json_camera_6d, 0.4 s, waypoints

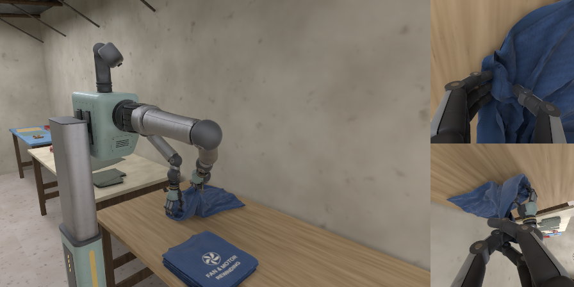R -84 208 1377, -16 51 85, -98 3 -20, 0, tips 0 11 138, 23 -14 138, 0 21 152, -23 -14 139. L -238 405 1590, 0 97 23, 70 -16 70, 36, tips 0 28 144, 23 -25 147, 0 -26 146, -23 -26 147. Base. Camera 804, 1 -97 -24
{"right": {"position": [-0.084, 0.208, 1.377], "rotation": [0.131, 0.862, -0.490, -0.979, 0.035, -0.200], "gripper": 0.000, "thumb": [0.000, 0.011, 0.138], "index": [0.023, -0.014, 0.138], "middle": [0.000, 0.021, 0.152], "ring": [-0.023, -0.014, 0.139]}, "left": {"position": [-0.238, 0.405, 1.590], "rotation": [-0.717, -0.162, 0.678, 0.697, -0.162, 0.698], "gripper": 0.036, "thumb": [0.000, 0.028, 0.144], "index": [0.023, -0.025, 0.147], "middle": [0.000, -0.026, 0.146], "ring": [-0.023, -0.026, 0.147]}, "base": [0.000, 0.000, 0.000]}

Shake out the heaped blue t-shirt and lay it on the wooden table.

{"right": {"position": [-0.084, 0.208, 1.377], "rotation": [0.125, 0.868, -0.481, -0.981, 0.037, -0.190], "gripper": 0.000, "thumb": [0.000, 0.026, 0.127], "index": [0.023, -0.013, 0.138], "middle": [0.000, -0.016, 0.136], "ring": [-0.023, -0.014, 0.139]}, "left": {"position": [-0.238, 0.405, 1.591], "rotation": [-0.715, -0.155, 0.682, 0.699, -0.172, 0.694], "gripper": 0.000, "thumb": [0.000, -0.006, 0.129], "index": [0.023, -0.005, 0.140], "middle": [0.000, -0.006, 0.140], "ring": [-0.023, -0.005, 0.141]}, "base": [0.000, 0.000, 0.000]}
